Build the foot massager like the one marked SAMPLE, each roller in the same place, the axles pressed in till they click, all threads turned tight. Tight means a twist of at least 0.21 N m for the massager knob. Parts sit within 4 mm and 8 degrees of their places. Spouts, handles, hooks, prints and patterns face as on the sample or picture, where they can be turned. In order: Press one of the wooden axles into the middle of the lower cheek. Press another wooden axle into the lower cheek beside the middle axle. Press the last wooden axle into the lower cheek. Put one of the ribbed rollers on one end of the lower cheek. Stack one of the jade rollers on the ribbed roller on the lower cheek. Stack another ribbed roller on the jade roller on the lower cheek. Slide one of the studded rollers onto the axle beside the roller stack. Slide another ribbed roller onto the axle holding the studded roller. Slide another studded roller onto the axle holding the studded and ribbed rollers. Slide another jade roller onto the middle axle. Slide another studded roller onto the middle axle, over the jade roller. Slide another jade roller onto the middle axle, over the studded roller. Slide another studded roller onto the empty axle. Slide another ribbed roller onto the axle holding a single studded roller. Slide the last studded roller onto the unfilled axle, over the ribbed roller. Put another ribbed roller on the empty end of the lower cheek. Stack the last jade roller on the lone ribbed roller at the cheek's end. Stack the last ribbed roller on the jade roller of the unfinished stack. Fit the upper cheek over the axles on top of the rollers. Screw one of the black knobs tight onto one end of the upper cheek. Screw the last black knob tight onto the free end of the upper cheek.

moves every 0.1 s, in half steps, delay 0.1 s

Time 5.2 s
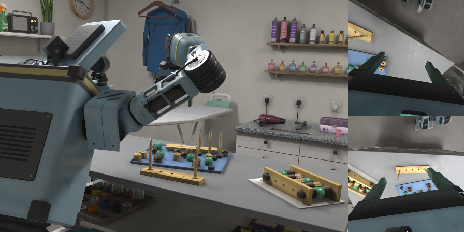C509 R504545606500600500403500524110e526510535 L425567658500600500403500524110e350525663

hold
R500494500 L500492500e505518507
R499480498e496478495 L499478498e515542514
R499468498502500499500e495464493 L499468498e524548513
R500470500e496462495 L500470500e526544508
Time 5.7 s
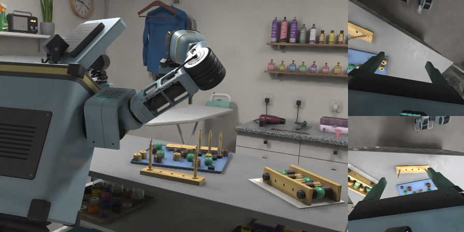C509 R504542606500600500403500524110e525508535 L425564658500600500403500524110e351529665

R501484502498500501500e498474501 L501486502e527548503
L501502502e518542502
Le509520501
hold
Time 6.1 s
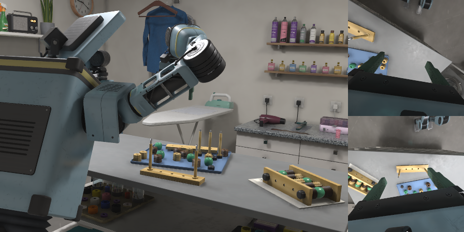C509 R504539606500600499403500524110e525503534 L425561658500600500403500524110e356539666

hold
hold
B500500498
B501500493
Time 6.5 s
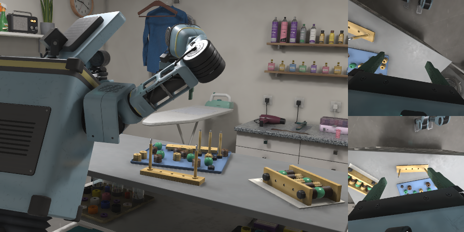C509 R504539606500600500403500525110e524503534 L425561658500600500403500524110e356539666

B501501486
B502501479
R500500500 B503501473
B504502466
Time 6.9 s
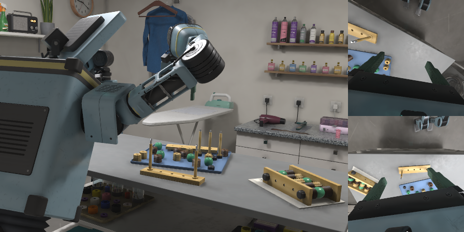C509 R507539600500600500405500530110e523503527 L431561657500600500404500530110e363539669

B504502459
B505502453
B505503447
B506503442
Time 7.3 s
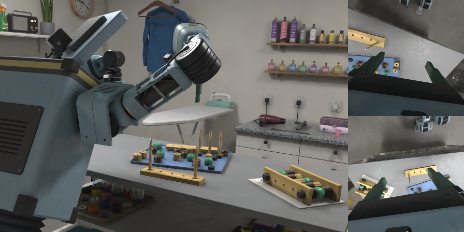C509 R511539589500600500409500541110e520503517 L442561654500600500408500540110e373539673

B507503437
B507503433
B507503429
B508503424
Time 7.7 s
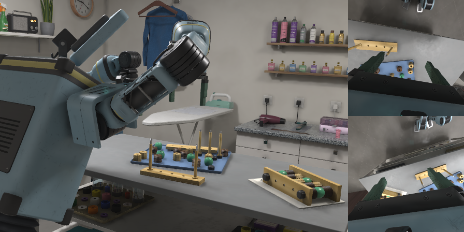C509 R515539569499600500418500558110e510503497 L460561646500600500418500557110e395539677

B508504421
B508504419
B508504418
B509504416
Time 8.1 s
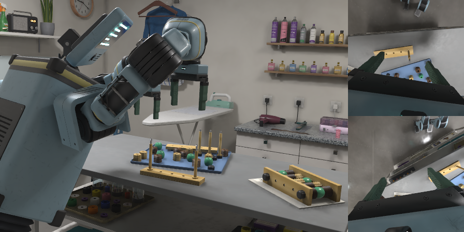C509 R514539543499600500434500575110e493503475 L479561631500600500434500575110e423539677

B509504415
B509504414
B509504415
B509504416
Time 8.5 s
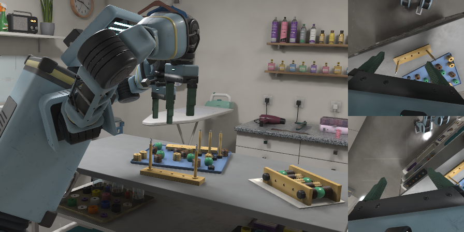C509 R507539517499600500456500590110e469503457 L495561611500600500455500589110e453539670

B509503417
B508503419
B508503422
B508504425
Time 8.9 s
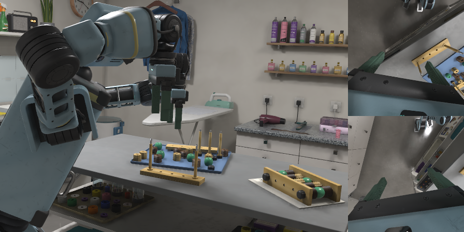C509 R494539494499600500479500598110e442503445 L506561588500600500478500598110e479539655

B507504429
B507503433
B506503438
B506503443
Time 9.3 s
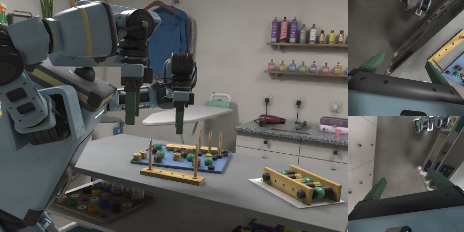C509 R479539478500600500500500600110e417503441 L510561568500600500499500600110e498539638

B505502448
B505502453
B504502460
B503502467
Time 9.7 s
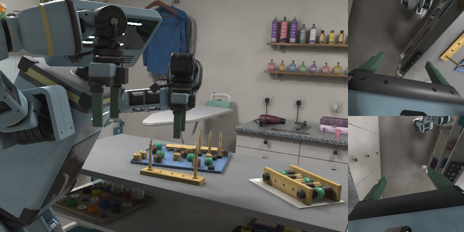C509 R466539468500600500515500599110e398503441 L510561552500600500514500599110e510539623

B503501473
B502501479
B501501486
B501500494
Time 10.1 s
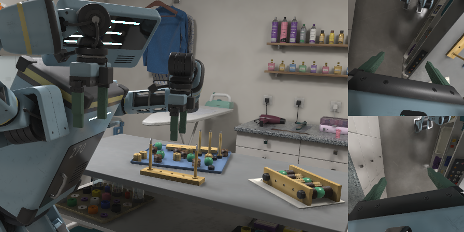C509 R459539464500600500522500597110e388503442 L509561545500600500522500598110e515539614

hold
hold
hold
hold
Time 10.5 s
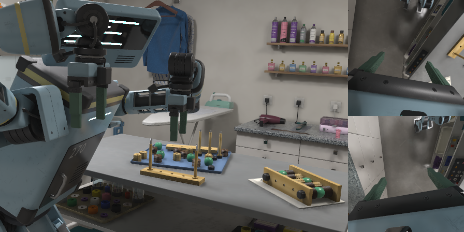C509 R458539464500600500523500597110e387503442 L509561544500600500522500597110e516539613

hold
L503500501
L510500503
L522500507
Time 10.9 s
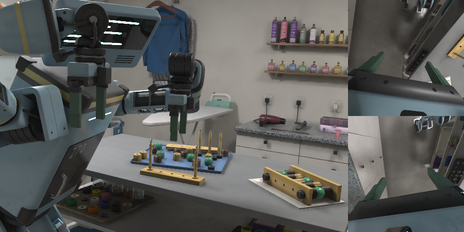C509 R458539464500600500523500597110e387503442 L510561544500600500522500597110e516539613

L534500513500502500500
L550502521e505498526
L563502529498502501500e506494536
L574502538498502501500e506492540
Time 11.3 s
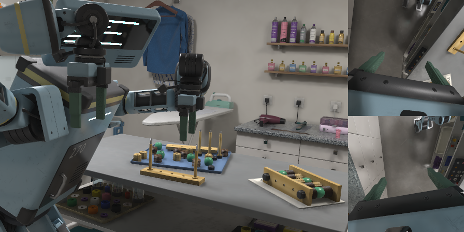C509 R458539464500600500523500597110e387503442 L518561548500600500523500597110e516539616

L585502549498504501500e505494545
L596502562e504496554
L602504575497504499500e503498558
L607504590e501496559
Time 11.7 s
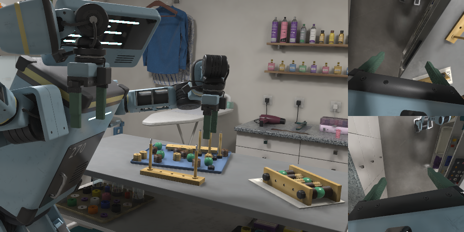C509 R458539464499600500523500597110e387503442 L540562562499600498526502596110e517538629

L609502606499504498500e498494562
L609504623499506498500e496494567
L605506637499506496500e493498570
L598508654499504496500e486498577
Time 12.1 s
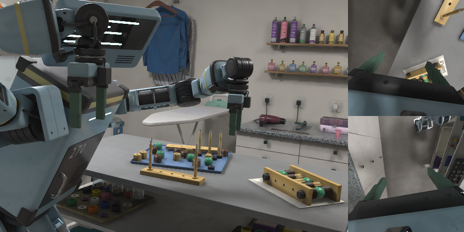C509 R458539464499600500523500597110e387503442 L560563584500600498529502596110e517537640

L586508669499506496500e486496575
L574512682501506496500e482498576
L559514689501506496500e478502576
L542516695501504497500e474502572
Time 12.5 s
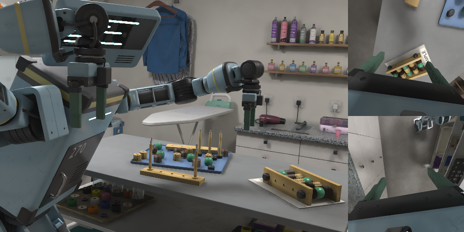C509 R458539464499600500523500597110e387503442 L579566626502600497533502594110e512537660

L526516696503504497500e473500569
L510520693504506499500e469504564
L493520687502506499500e469502562
L480522681502504499500
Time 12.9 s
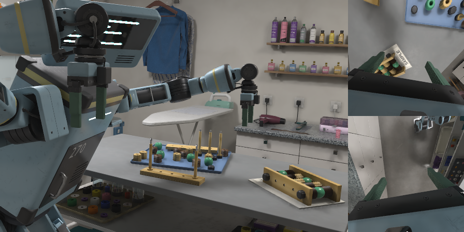C509 R458539464500600500523500597110e387503442 L581569663502600498536501593110e508537670

L469520667504504499500
L461522651504504501500
L456520636503504501500
L454518618503504501500
